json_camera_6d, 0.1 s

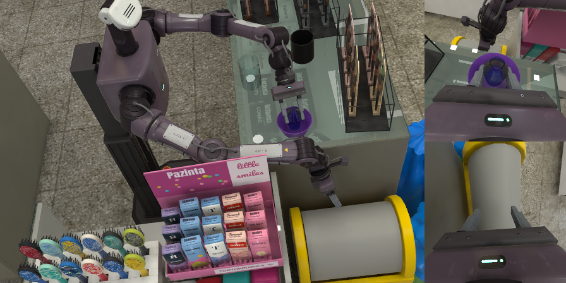R 429 189 1785, 49 66 57, 4 63 -77, 70. L 284 -81 1765, 23 97 6, -97 23 3, 44. Camera 2503, -17 -57 -80
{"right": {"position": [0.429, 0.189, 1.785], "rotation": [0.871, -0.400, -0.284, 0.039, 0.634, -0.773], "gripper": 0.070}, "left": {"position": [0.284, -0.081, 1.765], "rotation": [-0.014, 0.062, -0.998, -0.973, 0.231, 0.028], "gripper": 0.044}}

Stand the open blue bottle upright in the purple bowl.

{"right": {"position": [0.429, 0.190, 1.785], "rotation": [0.871, -0.401, -0.284, 0.040, 0.634, -0.773], "gripper": 0.070}, "left": {"position": [0.286, -0.075, 1.773], "rotation": [-0.014, 0.062, -0.998, -0.972, 0.232, 0.028], "gripper": 0.034}}
